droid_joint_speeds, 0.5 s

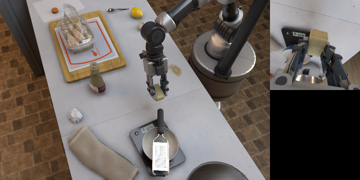R joints -56 23 91 26 63 -90, 229 476 160, -29 29 -91, -71 -70 0, 39. Torso joints 16. Camera 127 1020 1013, 19 -50 -84, -92 -39 2

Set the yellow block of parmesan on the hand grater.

[-0.40, 0.33, -0.58, -0.20, -0.07, 0.93, 0.70, 0.000]
